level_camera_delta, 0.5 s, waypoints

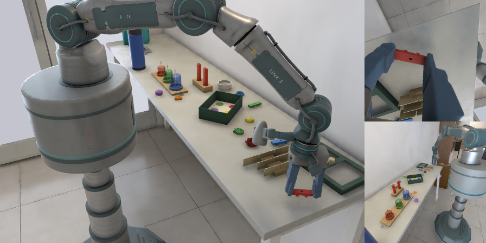R 287 640 690, -9 100 1, -98 -9 17, 56. Base. Camera 685, -2 51 86, 100 4 0

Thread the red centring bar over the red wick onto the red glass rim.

R500484500500500500494 B500500500
